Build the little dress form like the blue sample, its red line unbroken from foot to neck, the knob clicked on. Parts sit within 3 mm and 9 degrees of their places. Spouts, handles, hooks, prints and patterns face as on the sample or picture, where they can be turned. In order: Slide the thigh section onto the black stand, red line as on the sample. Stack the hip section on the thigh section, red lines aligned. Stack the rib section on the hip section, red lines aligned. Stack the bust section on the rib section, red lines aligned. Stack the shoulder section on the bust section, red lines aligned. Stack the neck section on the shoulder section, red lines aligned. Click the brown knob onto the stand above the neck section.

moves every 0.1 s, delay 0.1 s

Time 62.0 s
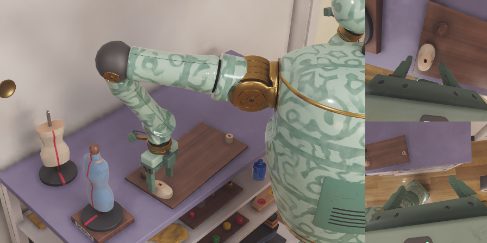C537 R603713602470592524561500579110e690651573 L483784551499600500562500579069e462665524

L501515500
L501508500
hold
hold
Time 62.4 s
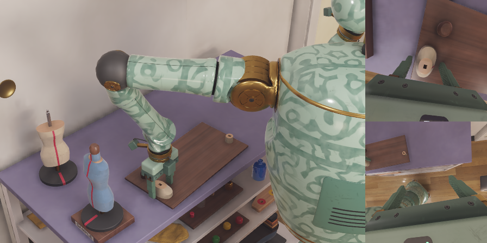C537 R603713602470592524561500579110e690651573 L484788551499600500562500579069e462669525

L500499499501500500460
L500500500501500500460
L500500500500500500460
L500500500500500500490
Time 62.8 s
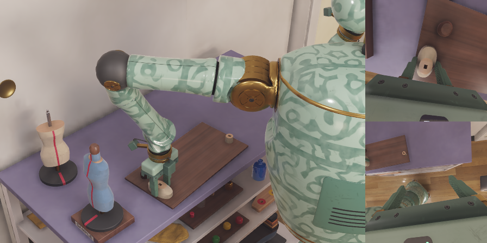C537 R603713602470592524561500579110e690651573 L484788551499600501562500579045e462669525

L500500500500500500490
L500500500500500500490
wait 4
L500493499500500500508
L500485500
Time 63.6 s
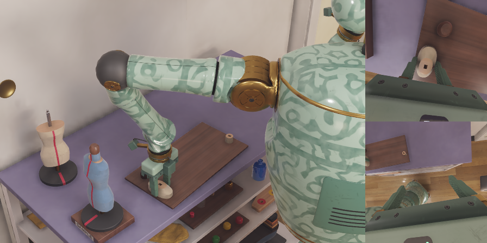C537 R603713602470592524561500579110e690651573 L483787551499600501562500579045e462668525

L499472500500501500500
L496462501500503500500e504464492
L490460503500508500500e506461491
L483465504500512500500
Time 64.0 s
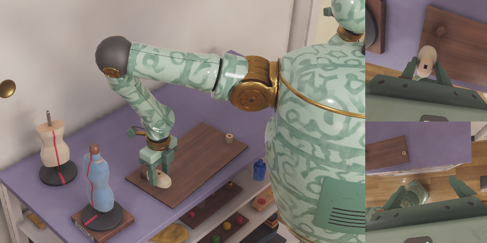C537 R603713602470592524561500579110e690650573 L481771552499600501568500574045e464655522

L477471505500516500500
L474476507500518500500
L472478507500519500500
L472478507500520500500
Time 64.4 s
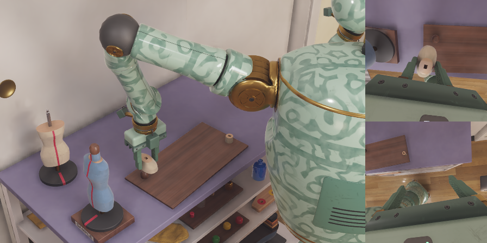C537 R603713602470592524561500579110e690650573 L471762554499600501582500557045e468642522

L473477507500520500500
L473477507500520500500
L473477507500520500500
L473478506500520500500
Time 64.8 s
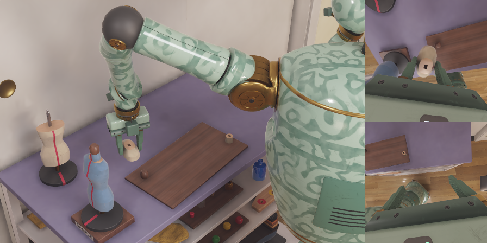C537 R603713602470592524561500579110e690650573 L460752557499600501595500531045e469638516

L474478507500520500500
L473478507500520500500
L473477507500520500500
L473477506500520500500
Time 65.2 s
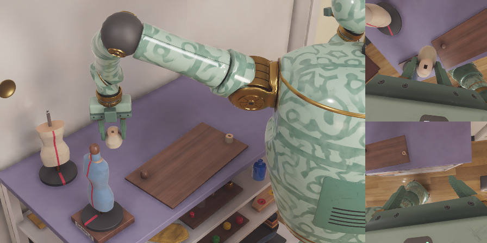C537 R603713602470592524561500579110e690650573 L447741560500600501600500499045e469639510

L473478507500520501500
L473478507500519501500
L473478507500519501500
L473477507500519500500
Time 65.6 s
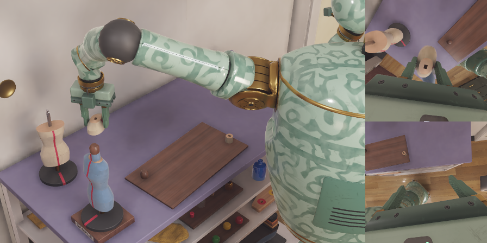C537 R603713602470592524561500579110e690650573 L437733562500600501597500474045e468641508

L474478507500519500500
L473479507500519501500
L473483507500520501500
L473486507500520500500
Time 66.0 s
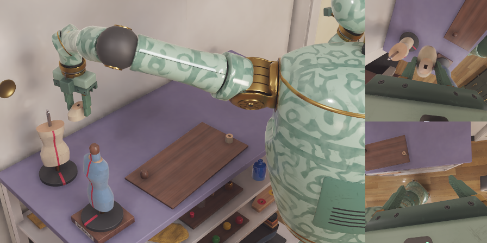C537 R603713602470592524561500579110e690650573 L426724565500600501585500448045e466646509

L474490507500519500500
L473494507500519501500
L473497507500519501500
L473500508501519501500
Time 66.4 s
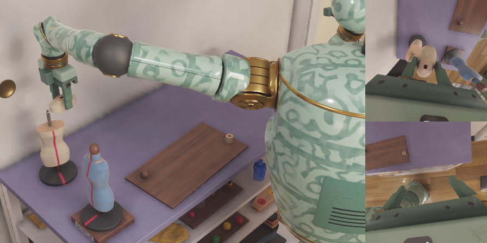C537 R603713602470592524561500579110e690650573 L414721567501600501567500426045e463655516

L475502507501518501500
L478504506500516501500
L485507504500511501500
L492509502500506501500
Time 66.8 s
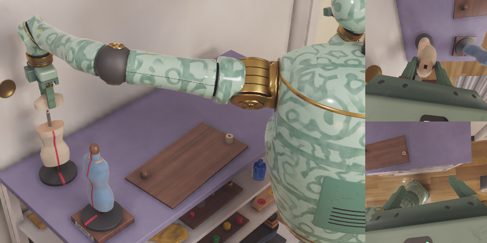C537 R603713602470592524561500579110e690650573 L406723570501600501549501413045e462666525

L496506501
L499502500
hold
hold
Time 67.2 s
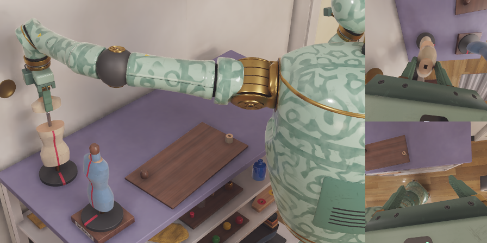C537 R603713602470592524561500579110e690650573 L404725570500600501547501412045e463667526

L500503500499500500490
L500507500
L501510500
L501510499
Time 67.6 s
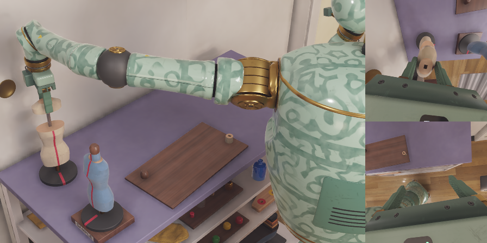C537 R603713602470592524561500579110e690650573 L404728570500600500547500412045e463669527

L500509499
L500507500
L500504500
hold
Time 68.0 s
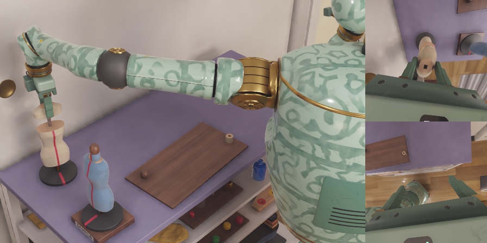C537 R603713602470592524561500579110e690650573 L404731570500600500547500412045e463670527

hold
hold
L501505500
L500512500
L500520500
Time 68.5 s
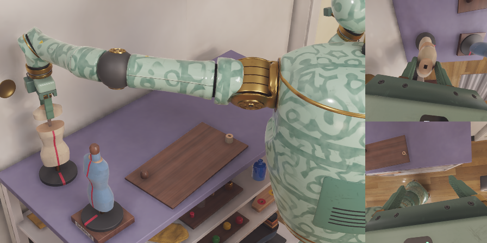C537 R603713602470592524561500579110e690650573 L404734570500600500547500412045e463670528

L500524499
L500520499
L500513499
L500505499
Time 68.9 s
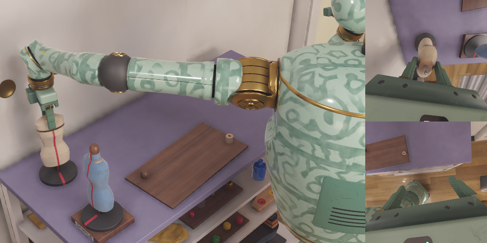C537 R603713602470592524561500579110e690650573 L404742570500600500547500412045e463674530

hold
hold
L501500500500500500524
hold
hold
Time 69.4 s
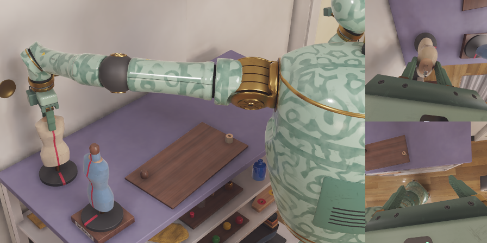C537 R603713602470592524561500579110e690650573 L404742570500600500547500412063e463674530

L500499499
hold
hold
hold
L500493500
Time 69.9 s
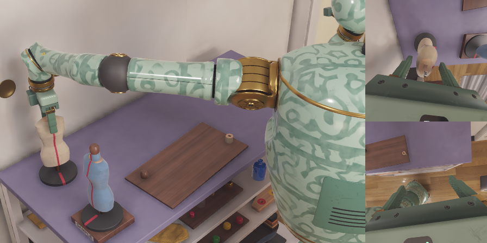C537 R603713602470592524561500579110e690650573 L404742570500600500547500412069e463674530

L502485501
L509478502500496500500
L517477504500492500497
L527487507500487500500
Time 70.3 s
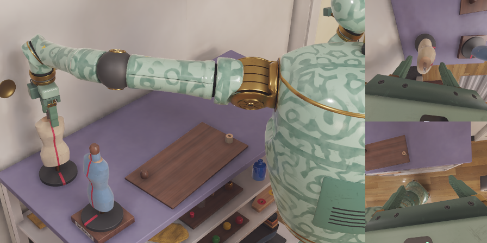C537 R603713602470592524561500579110e690650573 L408735571500600500552500415067e462667525

L536500509500483500500
L541508510500481499500
L542511510500480499500
L543511511500480499500
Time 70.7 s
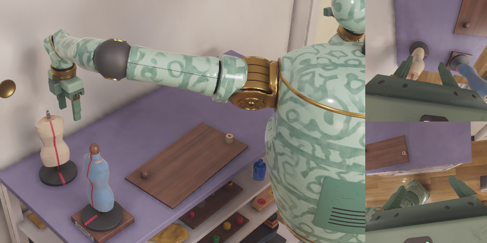C537 R603713602470592524561500579110e690650573 L423737576499600500572500431066e463658520

L543511512501480499496
L542511512501480500500
L542511511500480500497
L542511511500480499500
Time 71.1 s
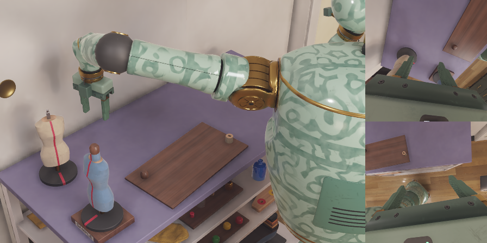C537 R603713602470592524561500579110e690650573 L443742581499600500591501458061e464654520

L542511511500480499500
L542511511500480499500
L542511511500480500497
L541511512500480500500e498515508
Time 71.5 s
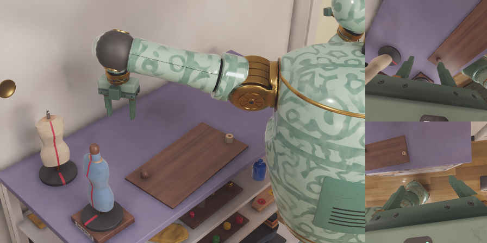C537 R603713602470592524561499579110e690650573 L461747587499600500599501486058e464656524

L541511512500480499500
L542511512501480499500
L542511511500480500497
L542511511500480500500
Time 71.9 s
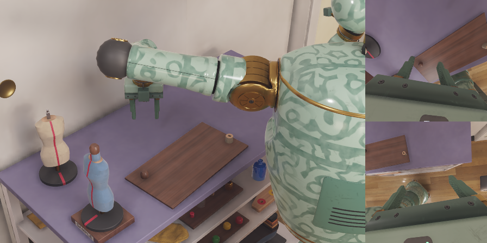C537 R603713602470592524561499579110e690650573 L476751591500600500599500511055e463665528

L541511511500480500500
L541511511500480500500
L542511512500480500497
L542511512500480500500
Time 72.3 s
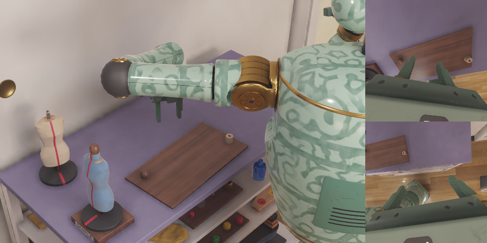C537 R603713602470592524561499579110e690650573 L493756596499600500592501539052e465684533

L542511512501480500500
L542511512501480500500
L542511511500480500500
L542511511500480500500
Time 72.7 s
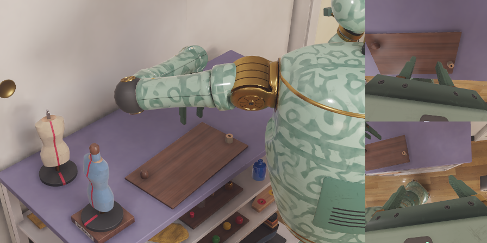C537 R603713602470592524561499579110e690650573 L511761602499600500577500564052e472700542

L542511511500480500496
L542511511500480500500
L541513511500481500500
L537517510501482500500
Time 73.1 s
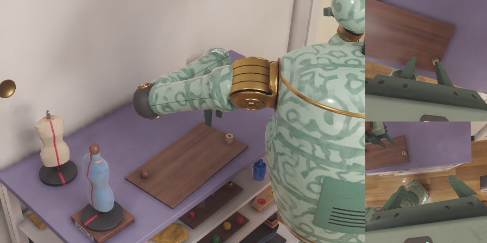C537 R603713602470592524561499579110e690650573 L528767607499600500555501583048e482710552

L533521509501484500500
L521521505500490500500
L509516502500496499500
L502509500
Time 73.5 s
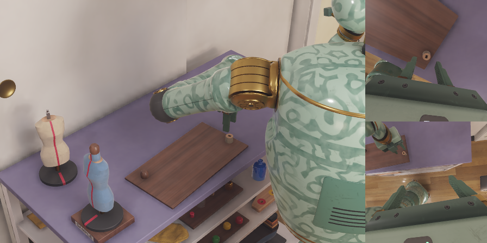C537 R603713602470592524561500579110e690650573 L538775610499600499542501591048e490717556

L500503499501500500500
L500500499
hold
hold
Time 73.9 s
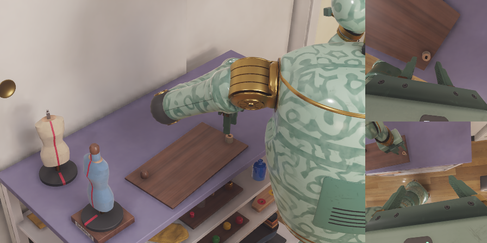C537 R603713602470592524561500579110e690650573 L538776610499600500542500591048e490717556

hold
L499500500
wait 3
L501505499
L501511499
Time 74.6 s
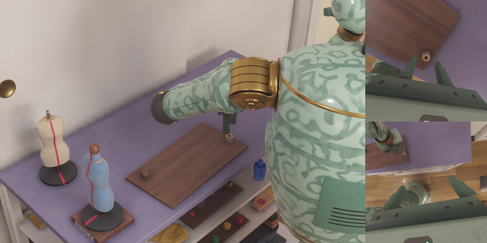C537 R603713602470592524561500579110e690650573 L537776610499600500542500591048e491718555

L501519499
L501524500
L501522500
L501516499
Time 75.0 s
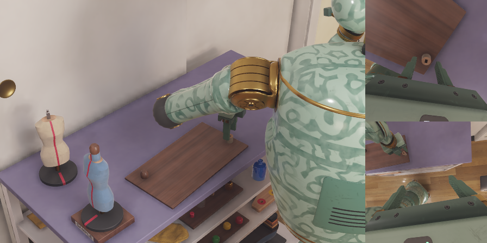C537 R603713602470592524561500579110e690650573 L538785610499600500542501591048e493721554

hold
L500502499
hold
L500500500500499499460
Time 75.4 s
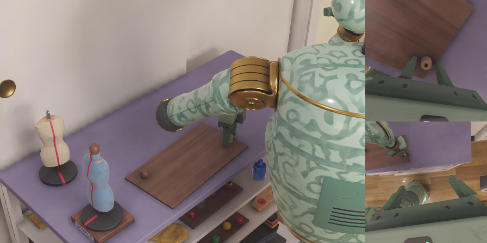C537 R603713602470592524561500579110e690650573 L538788610499600500542500591048e494722554

L500499500500499499460
L500499500500500500460
L500499500500500500490
L500500500500500500490
L500500499500500500490
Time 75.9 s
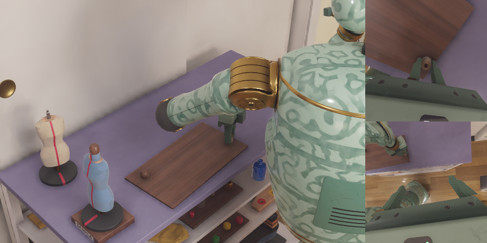C537 R603713602470592524561500579110e690650573 L538788610500600500541500591023e494722554

L500500499
hold
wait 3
L500492500500500500508
L499484500
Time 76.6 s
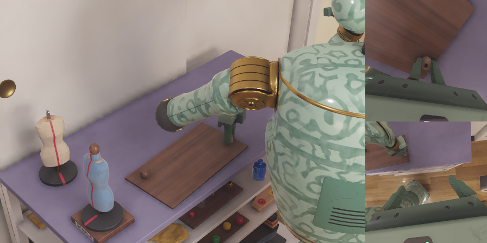C537 R603713602470592524561500579110e690651573 L538787610500600500541500591024e493722554

L497470499500501500508
L493460498500504500500
L481460494500509500508
L469468491499514500500
